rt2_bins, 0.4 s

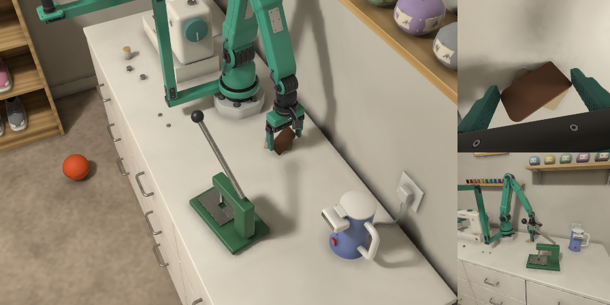R 265 33 45, 5 1 -100, 13 -99 0, 96. Camera 1250 -574 1232, -63 26 -73, 41 91 -3

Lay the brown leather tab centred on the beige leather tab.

0 120 127 117 126 139 128 40
